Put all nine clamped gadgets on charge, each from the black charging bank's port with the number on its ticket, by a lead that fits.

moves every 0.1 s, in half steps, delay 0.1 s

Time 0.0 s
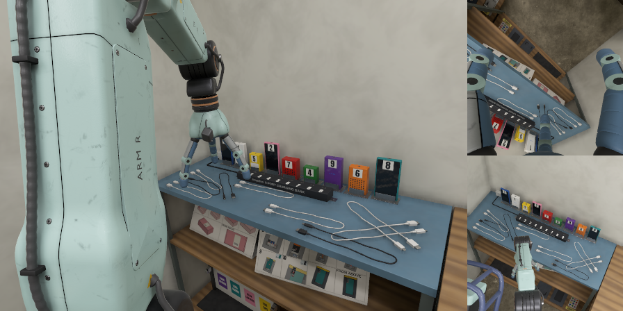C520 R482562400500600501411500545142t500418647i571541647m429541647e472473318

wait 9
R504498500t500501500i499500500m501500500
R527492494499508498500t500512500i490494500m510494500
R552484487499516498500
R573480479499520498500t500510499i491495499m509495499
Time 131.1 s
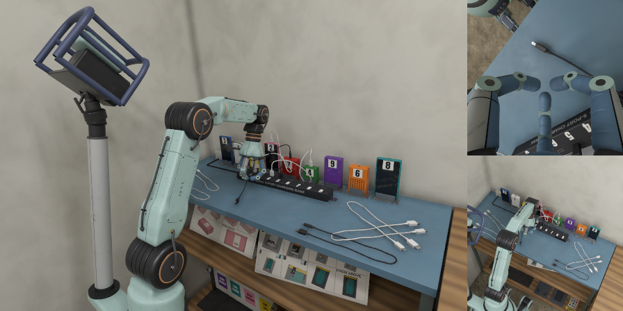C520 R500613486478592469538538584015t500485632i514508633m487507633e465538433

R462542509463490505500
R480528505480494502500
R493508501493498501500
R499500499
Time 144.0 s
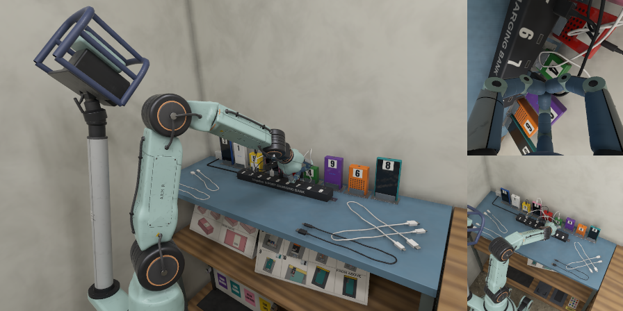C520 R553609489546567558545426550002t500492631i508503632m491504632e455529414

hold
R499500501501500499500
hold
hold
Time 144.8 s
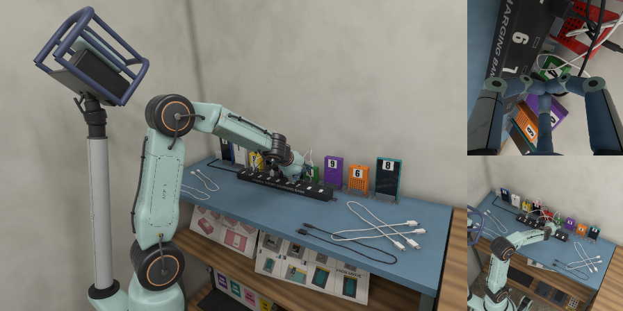C520 R553611490546564561549424543002t500492631i508503632m491504632e457530416

R497506500506502506500
R504506501
R510506502500500500500
R507506502
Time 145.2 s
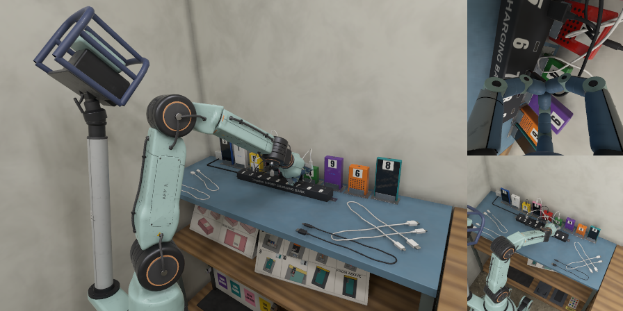C520 R553613490545564562551424541002t500492631i508503632m491504632e458530416

R503506500
R500508500
R497510500
R497512500t500501500
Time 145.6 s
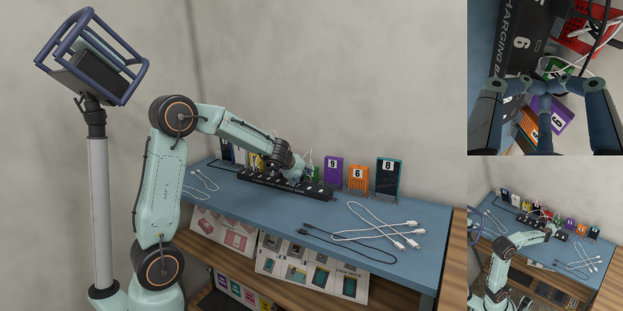C520 R554614490546564562551424541002t500493630i508504632m491505632e459530416

hold
R500508500
hold
hold
R500512500497500503500t500503499i492496494m507495495
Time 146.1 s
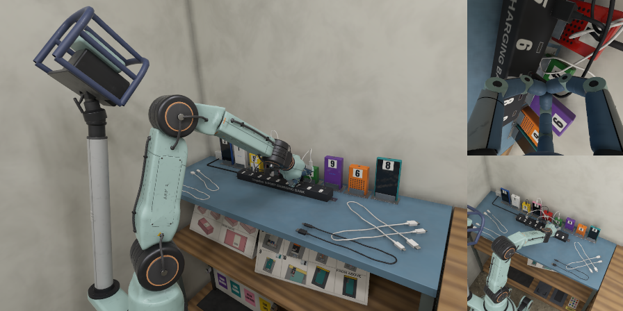C520 R553614490546564562551424540002t500493630i508504632m491506632e459530417

R500516500494500506500t500506496i487493490m512492491
R501518501493500507500t500507495i486492488m513491489
R501520501494500506500m513490489
R501524501496500504500i485491488
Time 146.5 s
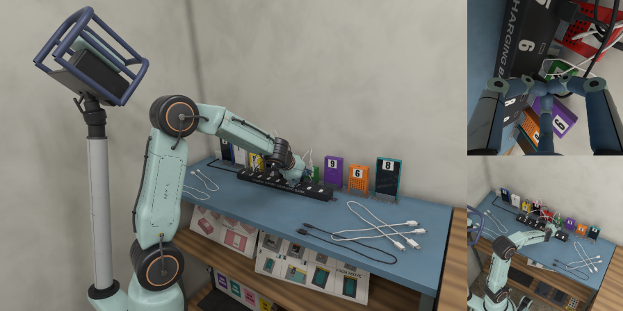C520 R553615490544566560553426543001t500495630i509505632m492507631e460531417

R499526501
R499526501m513490490
R500528503
R501528504
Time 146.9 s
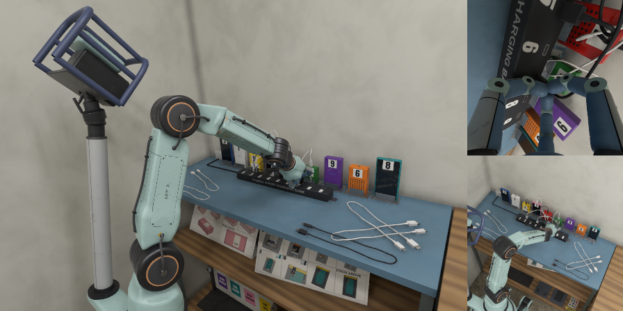C520 R553616490544567559553427543001t500496629i509506632m492508631e460531417

hold
R501518507
R501508507
R501500507
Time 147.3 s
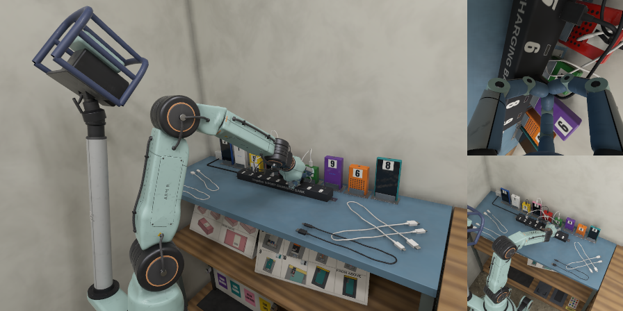C520 R553616490544568559554428543001t500496629i509506632m492508631e460531417

R500496506
R499494504
R499494504
hold
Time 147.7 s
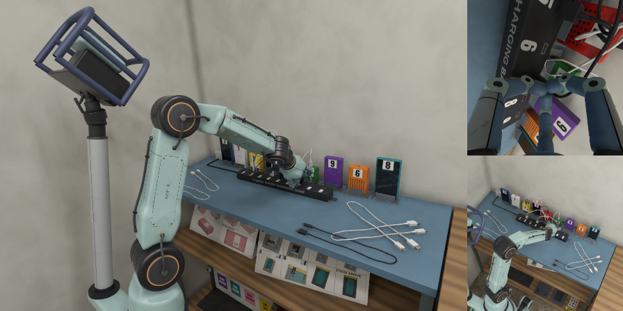C520 R553616490543568559554428544001t500494630i508504633m492505632e460531417

hold
R496490499t500508495
R493480493t500504498i490496492m509495492
R482470478497496497500t500497500i498501497m501500497
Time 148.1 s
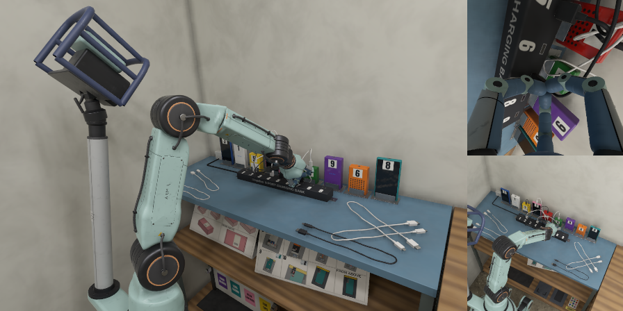C520 R553614490543568559554428544000t500494630i508503633m492504632e459530416

R470464463493490493500t500492502i505505500m495504500
R461460443485484490500t500492502i507505501m493504501
R467464429478480488500t500494502m495503502
R501480415469476488500i503502501
